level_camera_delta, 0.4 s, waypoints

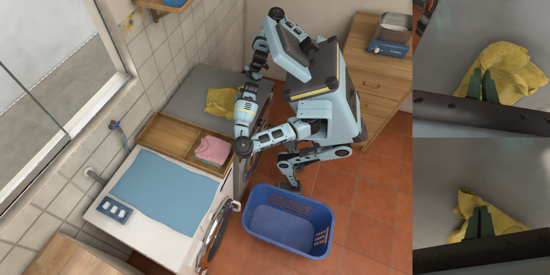R 156 1125 1169, -29 95 -9, 55 9 -83, 2. L 99 1121 986, -19 95 25, -98 -18 -6, 5. Base. Camera 2023, -8 82 57, 100 10 0

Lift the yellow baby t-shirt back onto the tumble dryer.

R520519494500500499501 L520520494500500500502
